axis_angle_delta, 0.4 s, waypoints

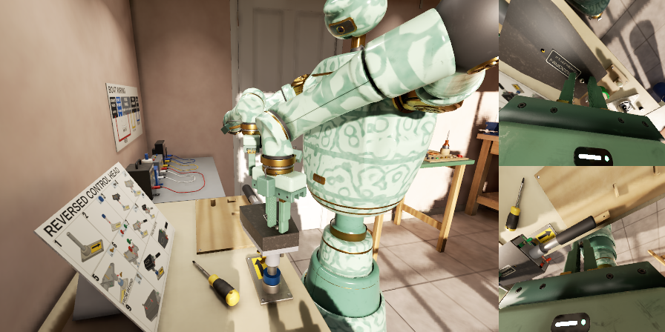R 343 -88 222, 0 0 -100, -42 -91 0, 8. L 400 185 189, -2 1 -100, -31 95 1, 24. Base. Camera 635 599 455, -37 -89 -28, -92 38 -1

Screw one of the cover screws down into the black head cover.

right position: 0.1 0.1 0.0; rotation: -0.34 0.81 -0.48 0.1; gripper: 0.0
left position: 0.1 0.0 -0.1; rotation: 0.03 0.01 1.00 2.9; gripper: 0.0
base: 0.0 0.0 0.0
